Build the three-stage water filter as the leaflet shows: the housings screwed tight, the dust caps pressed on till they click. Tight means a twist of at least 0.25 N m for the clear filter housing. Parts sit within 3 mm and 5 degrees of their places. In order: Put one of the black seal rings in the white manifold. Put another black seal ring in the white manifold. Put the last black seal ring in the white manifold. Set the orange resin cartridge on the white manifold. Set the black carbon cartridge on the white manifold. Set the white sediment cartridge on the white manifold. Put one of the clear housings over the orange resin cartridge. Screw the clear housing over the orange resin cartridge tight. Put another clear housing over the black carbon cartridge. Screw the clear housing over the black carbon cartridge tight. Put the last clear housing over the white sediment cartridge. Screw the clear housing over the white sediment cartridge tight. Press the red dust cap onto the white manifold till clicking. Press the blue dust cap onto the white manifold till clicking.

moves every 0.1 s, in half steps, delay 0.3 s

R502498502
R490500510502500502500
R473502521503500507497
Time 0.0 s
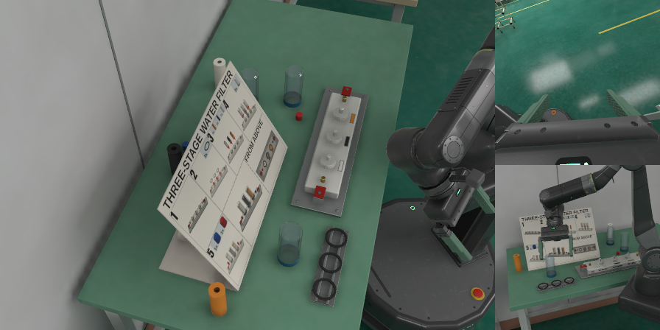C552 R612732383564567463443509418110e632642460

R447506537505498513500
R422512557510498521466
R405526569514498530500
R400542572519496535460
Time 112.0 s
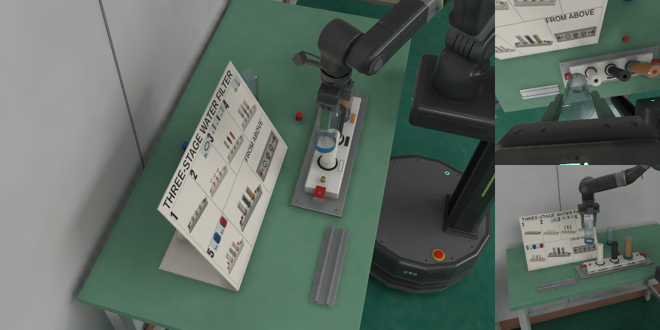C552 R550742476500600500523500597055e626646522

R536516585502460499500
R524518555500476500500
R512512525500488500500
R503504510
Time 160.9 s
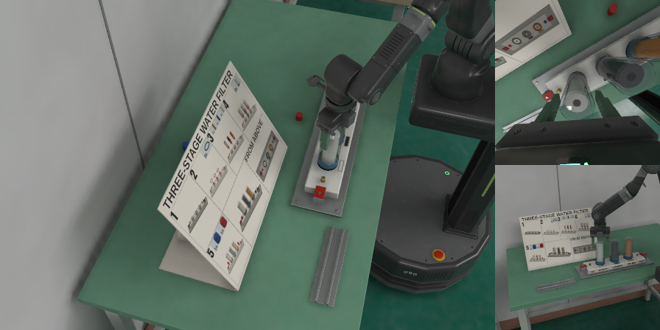C552 R555778483500600500565500576059e614654513

R502498504500536500490
R502498504500564500500
R502498504500590500500
R502500504500604500500
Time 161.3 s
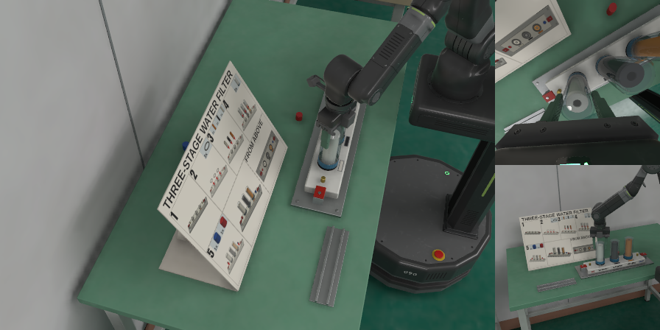C552 R555778483500600500570500571055e614654513

R504500503500610500500
R504500503500612500500
R504500503500614500500
R504500503500612500500
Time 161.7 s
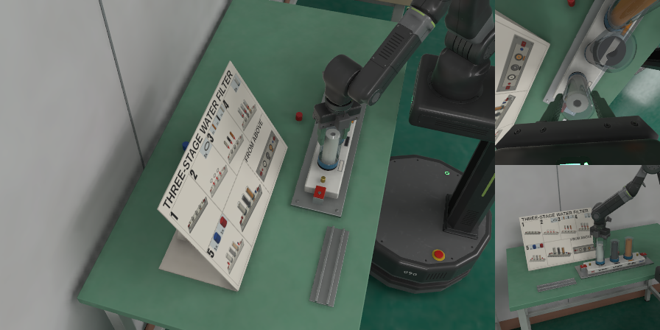C552 R555778483500600500599500512055e614654513

R504500503500612500500
R504500503500612500500
R504500503500612500500
R504500503500612500500
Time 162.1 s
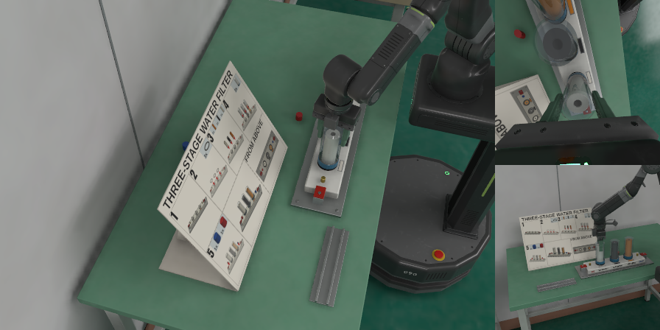C552 R555778483500600500576500436055e614654513

R504500503500614500500
R504500503500614500500
R504500503500612500500
R504500503500612500500
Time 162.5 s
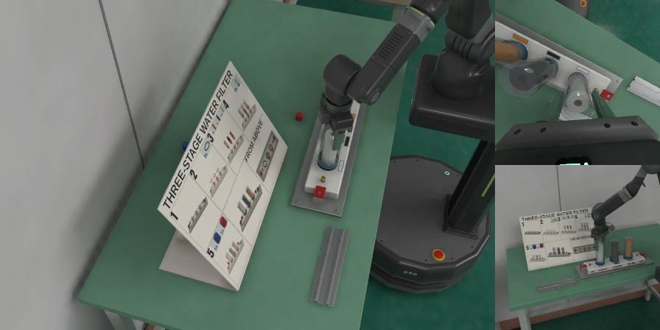C552 R555778483500600500505500400055e614654513

R504500503500612500500
R504500503500612500500
R504500503502612499500
R503500501502612499500
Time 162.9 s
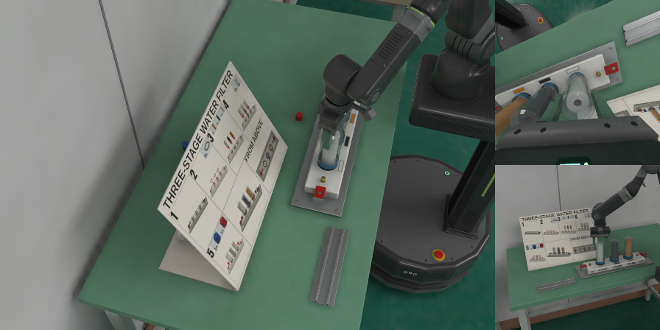C552 R555778483500600500430500429055e614654513

R503500501500612500500
R503500501500604500500
R503498501500588500500
R503498501500562500500
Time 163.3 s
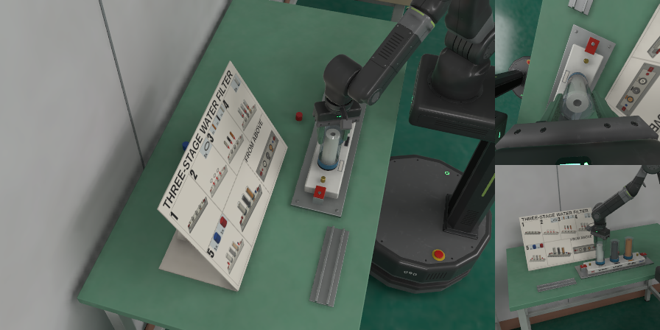C552 R555779484500600500400500504055e614654513

R503498501500532500500
hold
hold
R503498501500500500511
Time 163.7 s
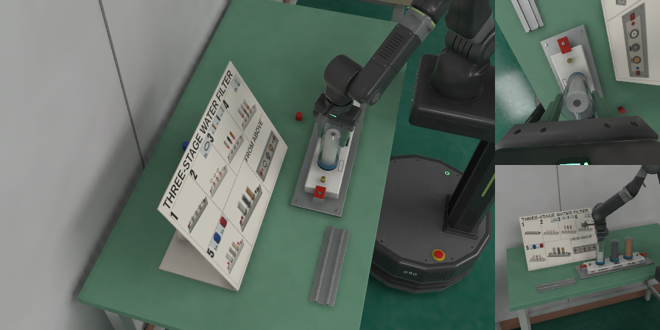C552 R555779484500600500418500558055e614654513

hold
hold
hold
R501498502500496500500
R501500502500476500500
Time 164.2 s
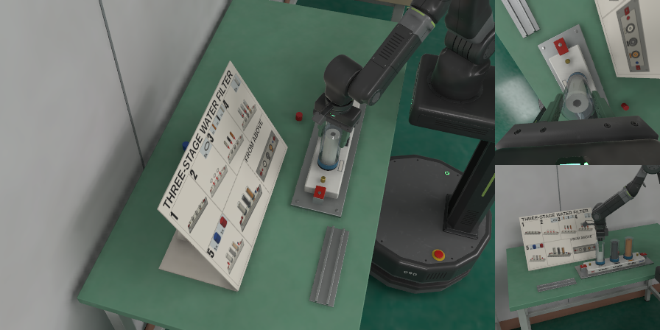C552 R555779484500600500419500558059e614654512

R502500504500450500500
R502498504500424500500
R501498502500402500500
R501498502500392500500
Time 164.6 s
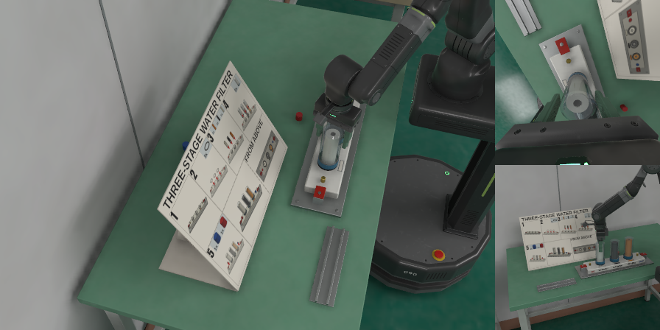C552 R555779483500600500412500548066e614654512

R501500502500390500500
R501498502500390500500
R503498501500388500500
R503498501500388500500
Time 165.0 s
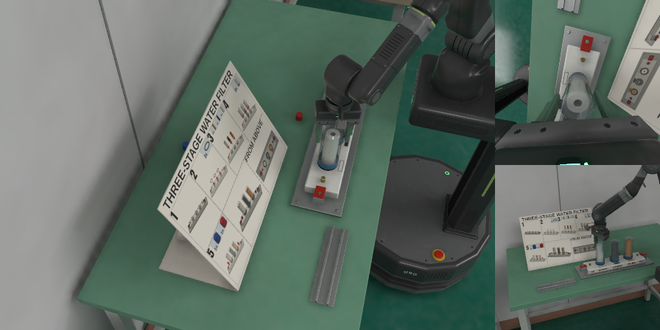C552 R555779484500600500402500478066e614654513

R501500502500390500500
R501500502500390500500
R501498502500390500500
R501498502500390500500
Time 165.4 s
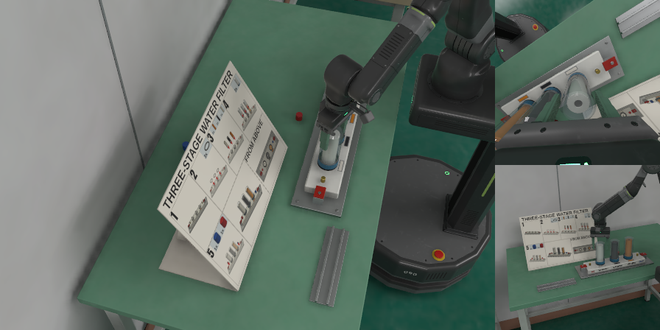C552 R555779484500600500459500409066e614654513

R501498502500388500500
R503500501500388500500
R503498501500390500500
R501498502500390500500
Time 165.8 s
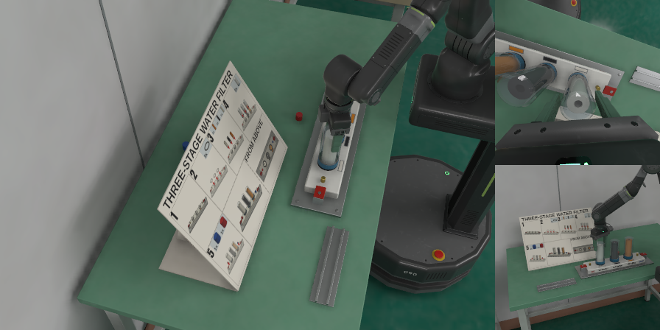C552 R555779484500600500539500408066e614654513

R501498502500390500500
R501500502500390500500
R501500502501388502500
R501498502500388500500
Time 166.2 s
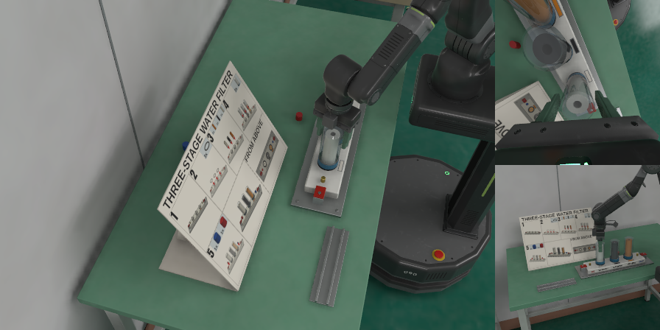C552 R555778484500600500590500456066e614654513

R503498501500390500500
R501498502498404501500
R501498502498424501460
R501498502500454500460
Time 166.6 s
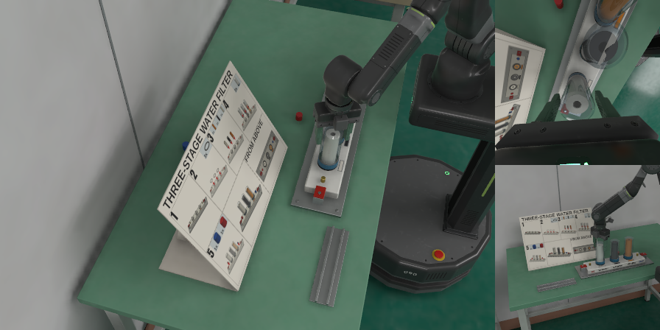C552 R555778484500600500593499537066e614654512

R503500501500482500460
R503500501500496500460
R504500503500502500490
R504500503500524500490
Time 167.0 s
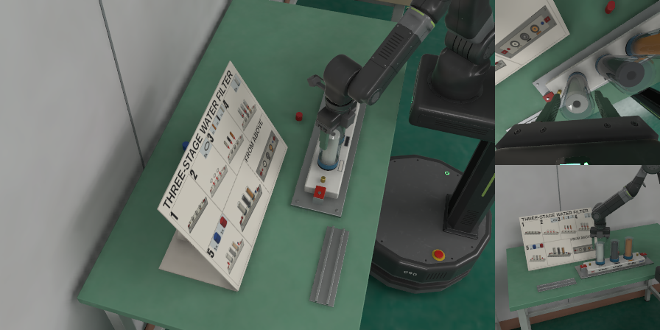C552 R555778483500600500566500575055e614654512

R504500503500554500490
R504500503500582500500
R504500503500604500500
R504500503500614500500
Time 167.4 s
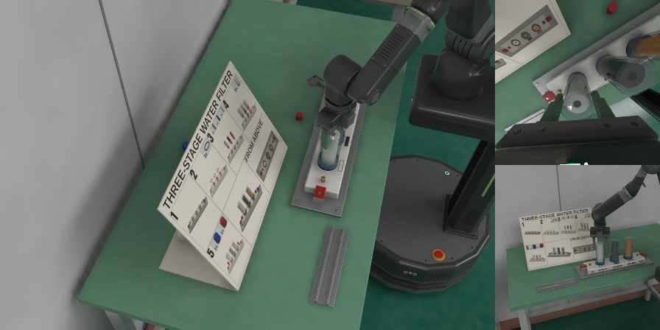C552 R555778483500600500574500567055e614654512

R504500503500618500500
R504500503500618500500
R504500503500618500500
R504500503500618500500
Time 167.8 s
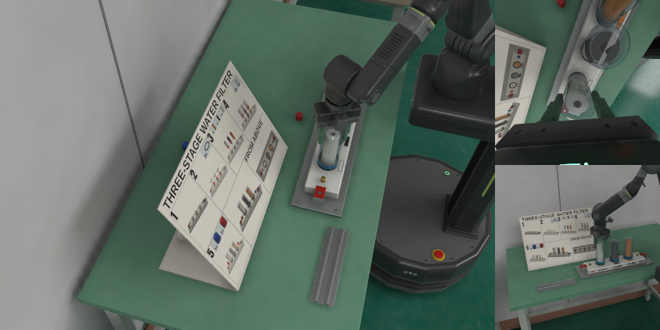C552 R555779483500600500599500487055e614654512

R504500503500618500500
R504500503500618500500
R504500503500618500500
R504500503500618500500
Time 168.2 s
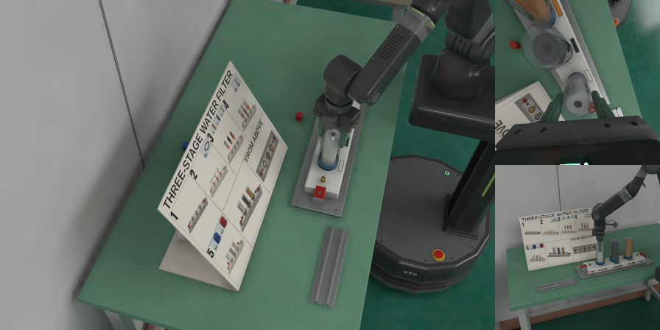C552 R555779483500600500564500423055e614654512

R504500503500618500500
R504500503500616500500
R504500503500616500500
R504500503500618500500
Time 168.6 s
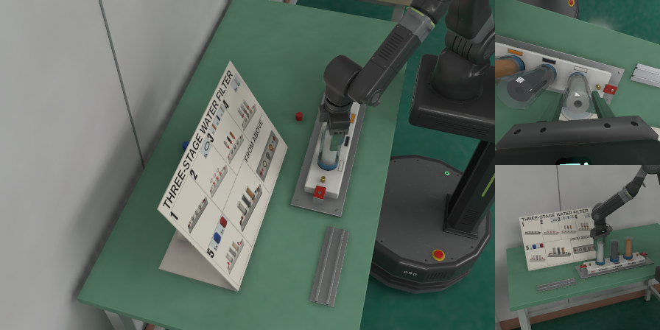C552 R555779483500600500483500401055e614654512

R504500503500618500500
R504500503500602500500
R504500503500580500500
R504500503500560500500
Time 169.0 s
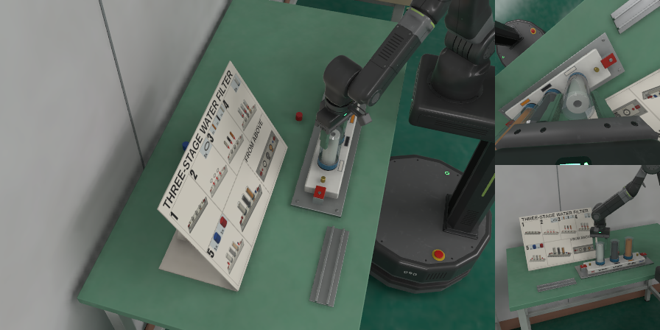C552 R555779483500600500414500448055e614654512

R504500503500546500500
R504500503500528500500
hold
hold
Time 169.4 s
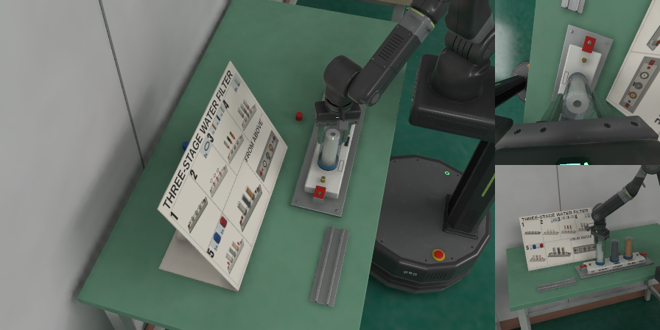C552 R555779483500600500400500500055e614654512

hold
hold
hold
hold
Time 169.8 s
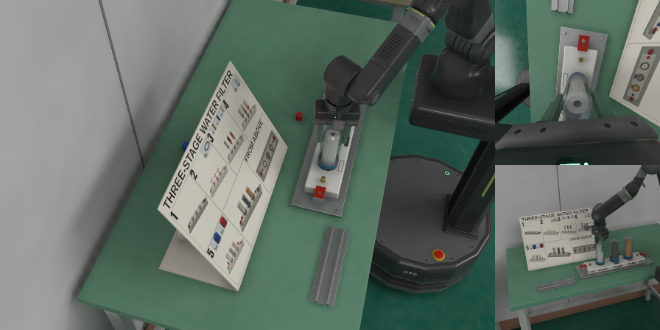C552 R555779483500600500400500506055e614654512

hold
R504500503500504500512
hold
hold
R501498502
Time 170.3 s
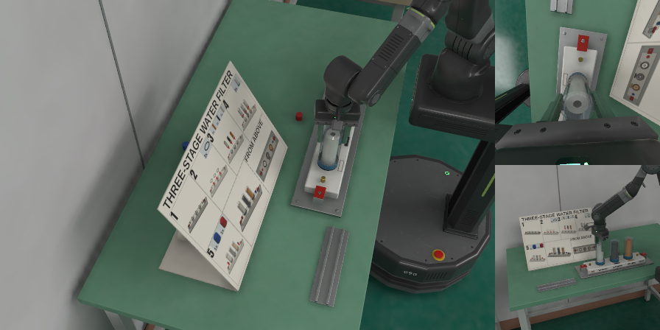C552 R555779483500600500400500508055e614654512

hold
R501484502
R501466502
R500448500496496502500
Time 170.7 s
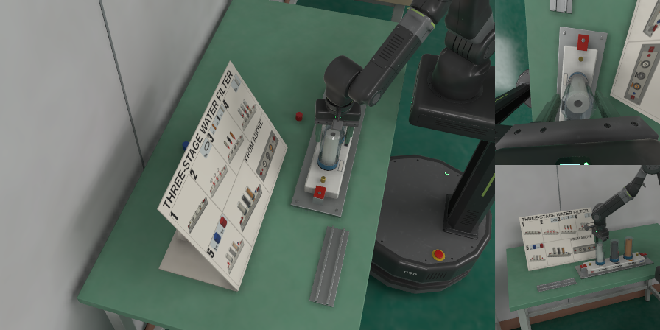C552 R555779484500600500400500509067e614654512

R496438500494490506500
R481442506493476513500
R462454514492460518500
R444466522494446522500
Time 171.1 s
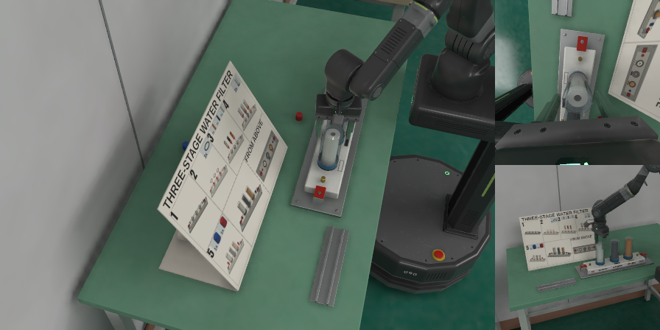C552 R555771483499600499400499507067e619651517

R432472531497434524496
R433480537502430524500
R440488540508428523492
R447494541512428521500
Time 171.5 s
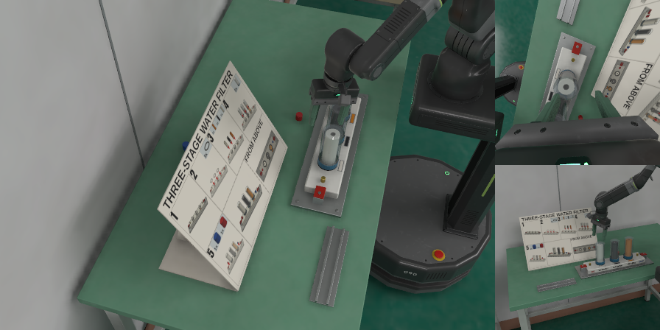C552 R545762487487599491404485475067e620648523

R454498541516428521489
R464502543520428519500
R471506543521428518496
R476510543523430517500
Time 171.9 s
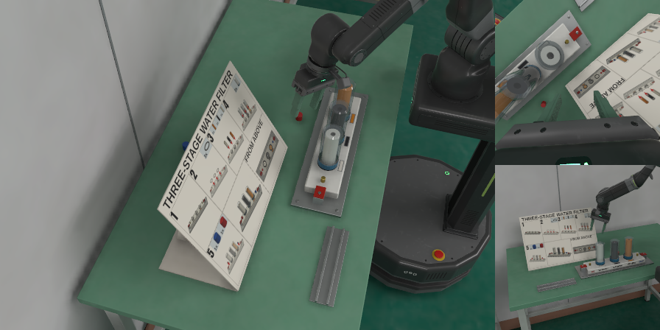C552 R532760495477596487434475429056e617649526

R480512546524430514496
R487514546526428513500
R492518548527428512497
R498522547528430510500
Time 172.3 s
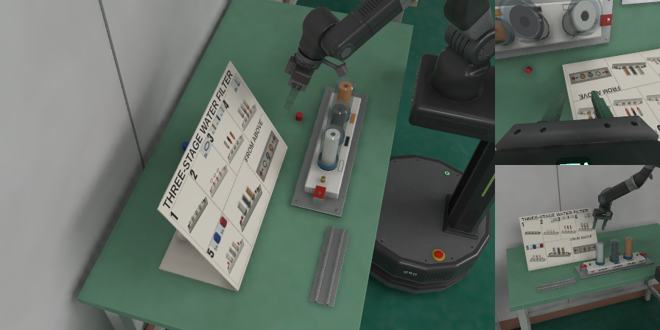C552 R526762504471595489483483403048e614650528

R501526547527430508497
R507530549526428506500
R512532551524428507500
R519538551523428505500
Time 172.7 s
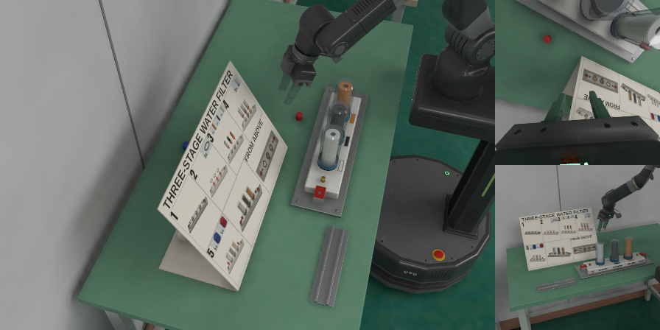C552 R524766513469595491535503406042e611650530

R526548552521430505500
R536562553512444500500
R546576554498464496500
R547586547485480490500
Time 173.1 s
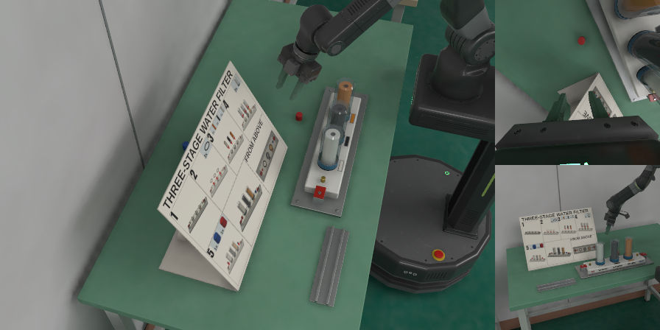C552 R527774524469595492577520440042e607652533

R544590535476490486500
R534576520473494485500
R521556509474496487500
R510530501482496492500
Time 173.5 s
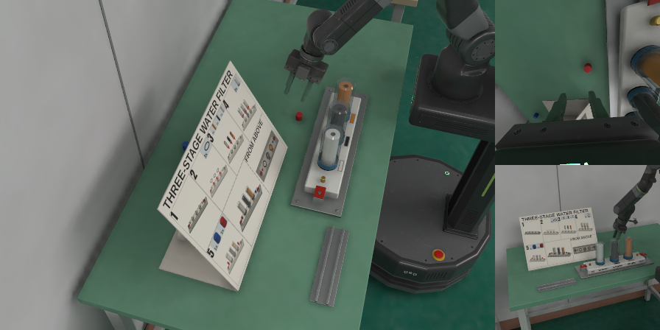C552 R535792534477595481590514459042e596658540

hold
hold
hold
R499518494
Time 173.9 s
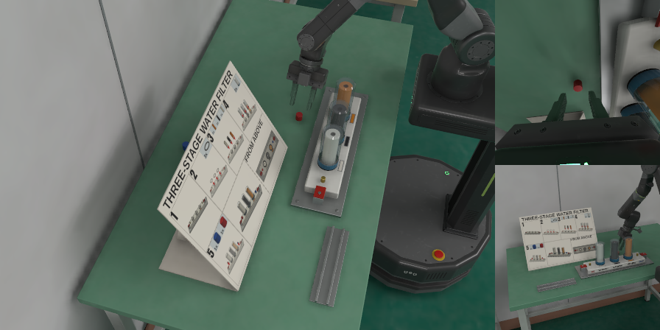C552 R539802536485593465592500461042e588663546

R497538486
R498544488
R500534496500500500500
R503520501
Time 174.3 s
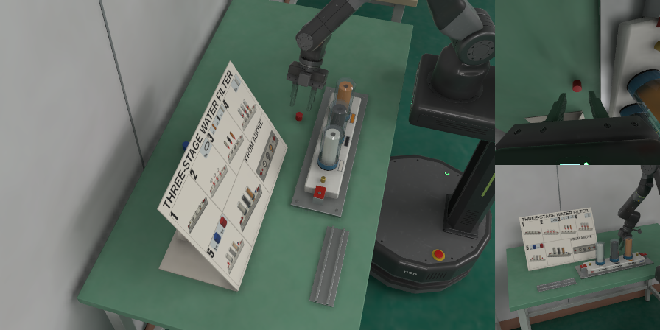C552 R539805535485593465592500461042e585666545

hold
hold
R502498499500500500460
R502498499500500500460
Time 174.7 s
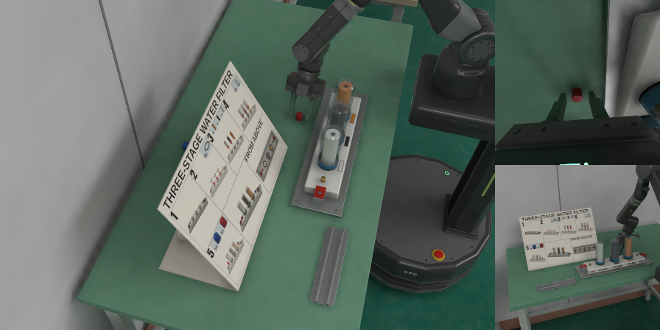C552 R538811534485593465592500461042e581670544

R503498501500500500460
hold
R501498502500500500477
hold
hold
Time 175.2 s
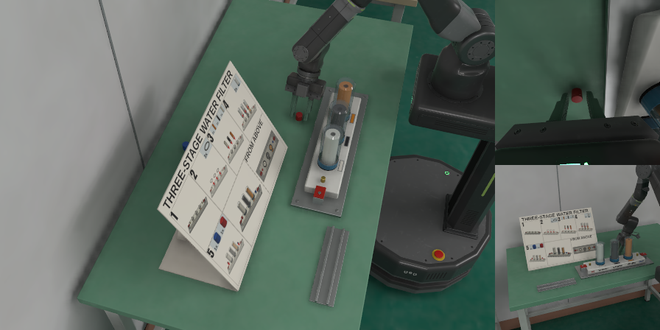C552 R538811534485593465592500461020e581670544

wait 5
R502498499
hold
hold
hold
R502480499500504500500
R499460494501510497500
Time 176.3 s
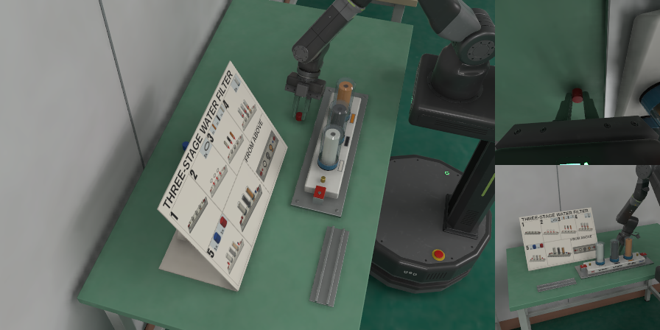C552 R538811534485593465592500461020e581670544

R493440479503528489500
R482430464506544483500
R474430448508556482500
R469438440510566481500
R469448435511570483500
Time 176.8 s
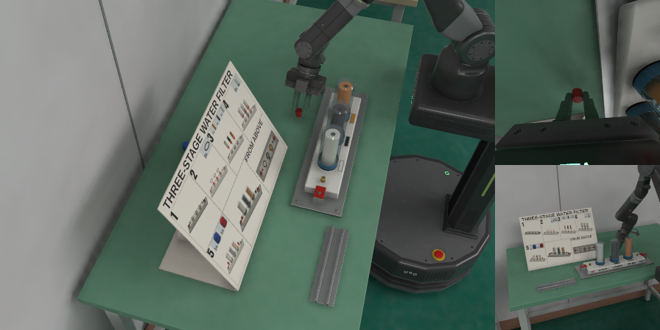C552 R537802531486594469585496448020e589662539

R471460436510572485500
R478468439509574488500
R483474441510574490500
R489478440510574492500
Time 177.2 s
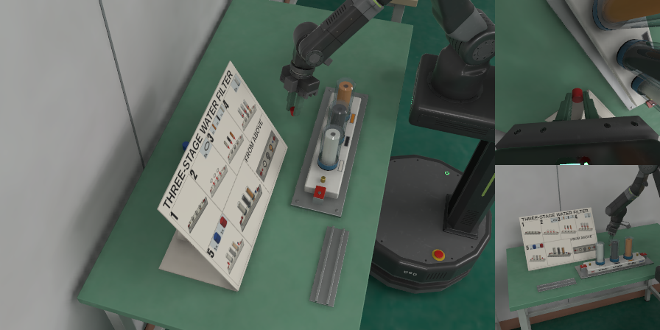C552 R530789518487598483551492414020e596659528

R494484439511574496500
R501486440511574499500
R507488439512574500500
R514490438511572503500
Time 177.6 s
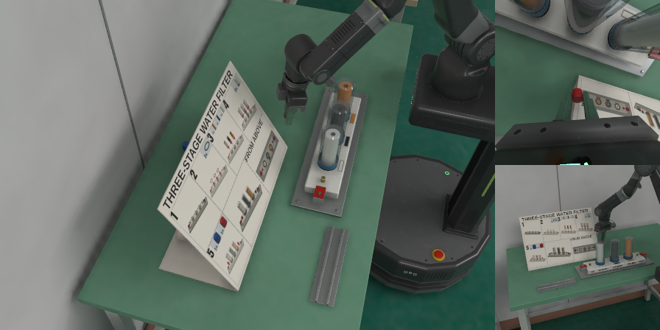C552 R527784504489599498498498400020e598661518

R521494434513572507500
R532498430512572509500
R543504428513572511500
R554510429514570513500
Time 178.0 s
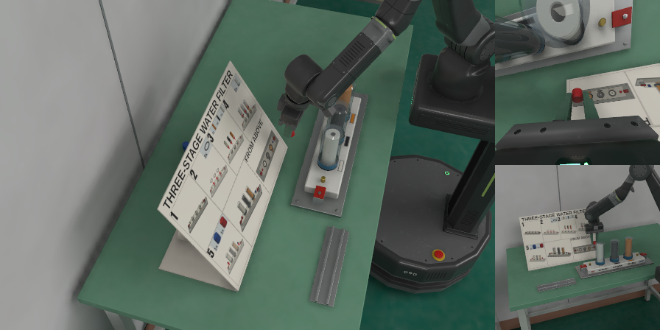C552 R528782491491599513447506415020e599665508

R565520432514568513500
R570534445512558514500
R566546461509548513500
R547546481508534510500
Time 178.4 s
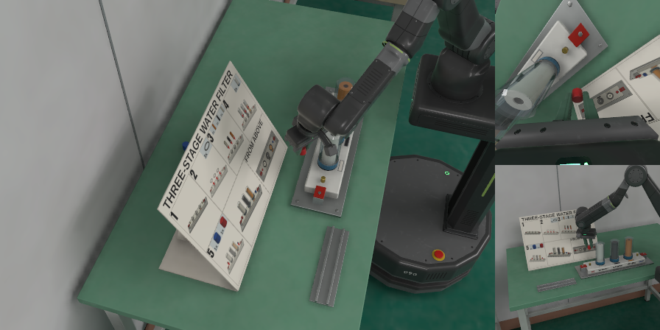C552 R538784475493596527412507454020e603670495

R528540496506522506500
R511524503502510504500
hold
R501498502
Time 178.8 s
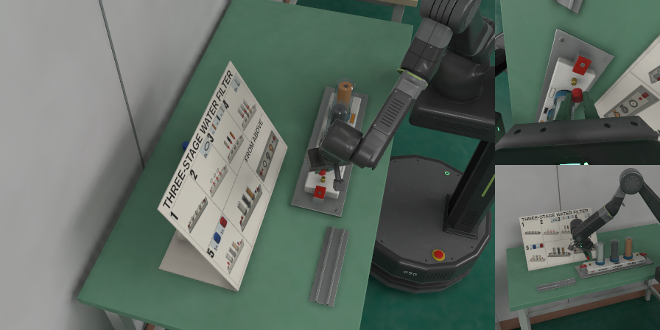C552 R550793468495593536401501484020e605675486

R501498502500500500500
hold
R501504502
R501508502
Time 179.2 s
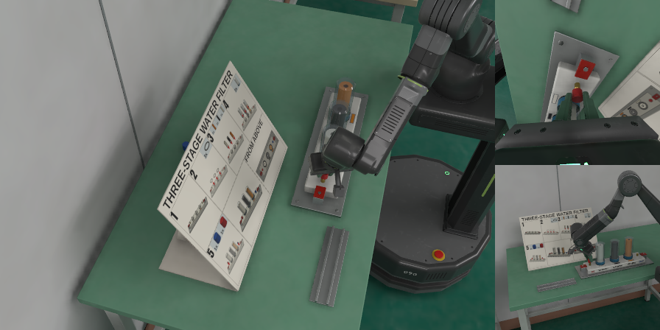C552 R550795468495593537401500487020e605676486

R501510502
R501510502
R501510502
R501510502
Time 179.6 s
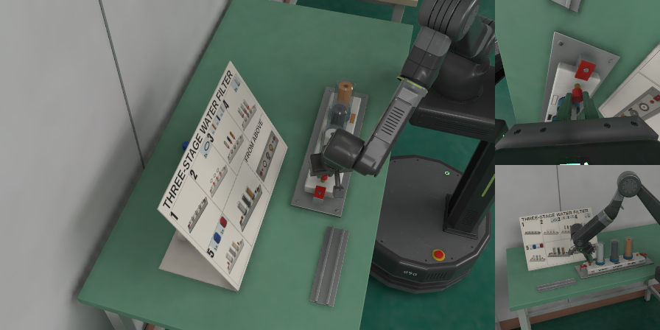C552 R550797468495593537401500487020e605677485

R501514502
R503518501
R503522501
R502514499
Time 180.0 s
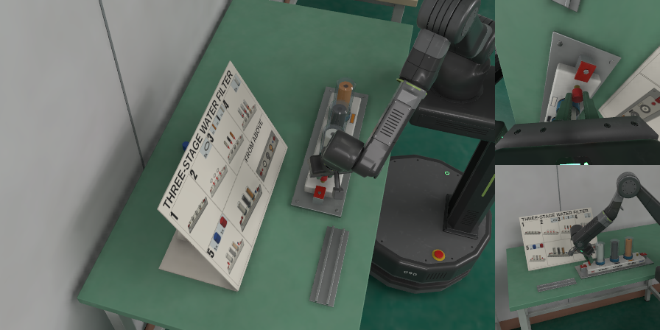C552 R550798468495592538401500487020e604678485

R503510501
R503512501
hold
hold
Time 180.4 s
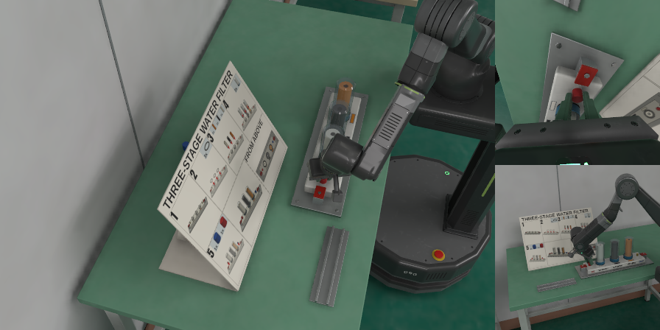C552 R550801469495593538401500487020e603679484

R502502499
R502496499
R502494499
hold
hold
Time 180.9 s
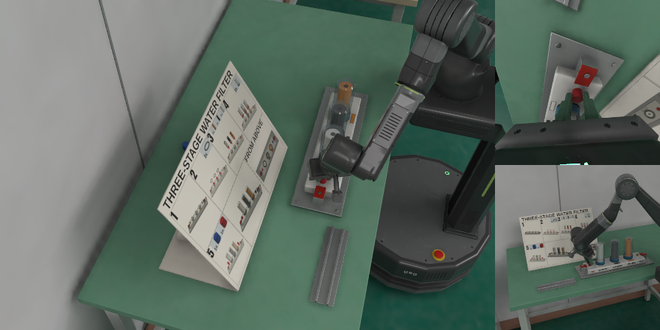C552 R550801469495593538401500487020e603679484

R501498502
hold
hold
R503498501
R503498501500500500510
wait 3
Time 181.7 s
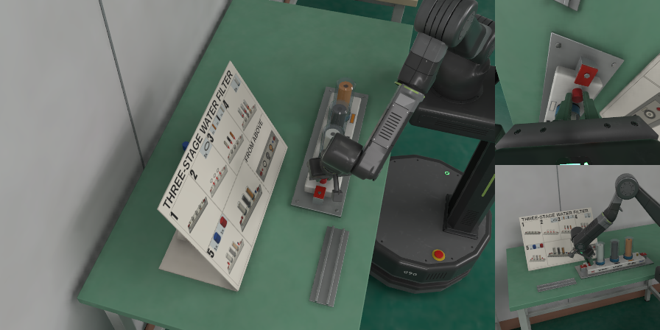C552 R550801469495593537401500487020e603679484

R502490499
R502472495
R494454494498502501500
R478444501496504502500
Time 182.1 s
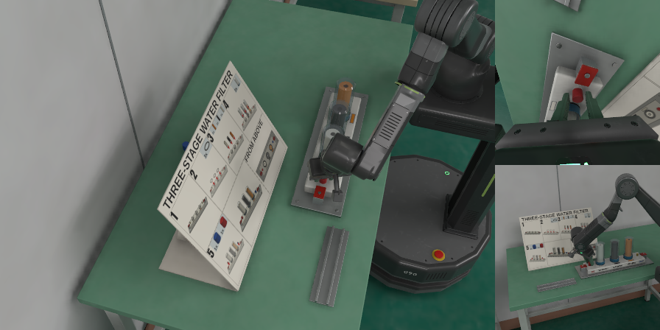C552 R550800468495593537401500487030e604679484

R461444517494506501500
R451450539489508501500
R450460555486508503500
R456468565482510505500
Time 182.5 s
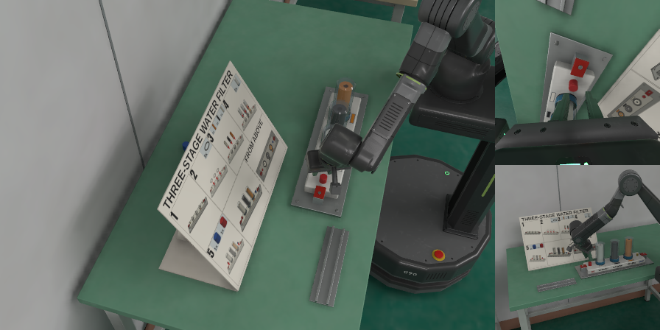C552 R546790469495594535401499489030e604674489

R465476574481510506500
R473482583476510506500
R478486592471510509504
R480488600465510510500
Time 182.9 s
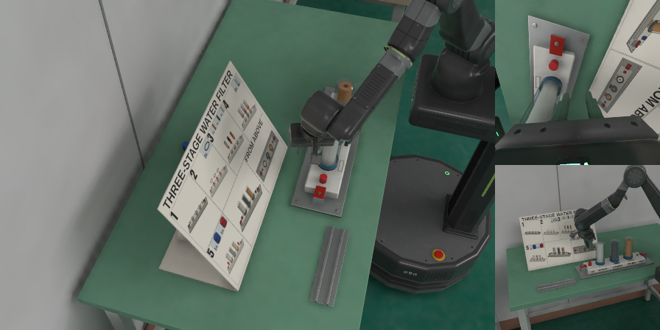C552 R536783482495597523400495497030e602667502

R481488606457512510507
R475486608450512509500
R466486603443514509510
R447486594439514509500
